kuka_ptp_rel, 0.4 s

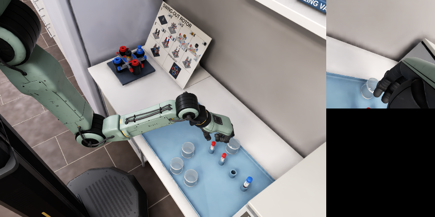R joints 33 7 108 0 -77 -1, 542 -278 129, 2 -1 -100, 84 -54 2, 29, tips 19 32 149, 31 80 150, 8 80 150, -13 49 80. Torso joints 684. Base. Camera 91 -565 949, 36 51 -79, 81 -59 -2

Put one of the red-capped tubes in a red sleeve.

PTP_REL {A1 0.02, A2 -1.50, A3 -5.63, A4 0.02, A5 7.13, A6 -0.06}
GRIP(26.9)
SET_thumb({thumb_x 0.0, thumb_y 1.2, thumb_z 0.0})
SET_index({index_x 0.0, index_y -2.3, index_z 0.0})
